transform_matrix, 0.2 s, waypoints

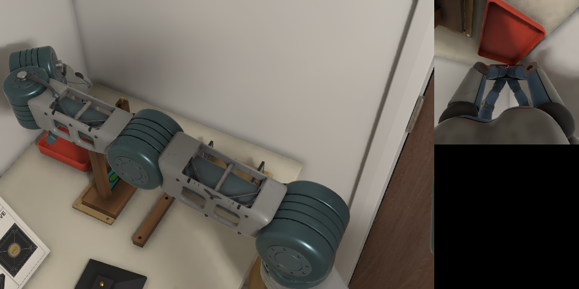R 812 -61 116, 33 -36 -87, 94 3 34, 10, tips 0 -14 156, 14 0 156, 0 15 157, -14 0 156. Base. Camera -13 368 1064, 43 -46 -77, -72 -69 1
matrix: 0.098 0.939 0.330 0.812 0.932 0.030 -0.362 -0.061 -0.350 0.343 -0.872 0.116; gripper: 0.010; thumb: 0.000 -0.014 0.156; index: 0.014 0.000 0.156; middle: 0.000 0.015 0.157; ring: -0.014 0.000 0.156
base: 0.000 0.000 0.000

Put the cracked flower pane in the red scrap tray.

matrix: 0.113 0.930 0.351 0.815 0.927 0.029 -0.375 -0.064 -0.359 0.367 -0.858 0.078; gripper: 0.000; thumb: 0.000 -0.008 0.154; index: 0.004 0.002 0.151; middle: -0.001 0.002 0.150; ring: -0.004 0.002 0.151
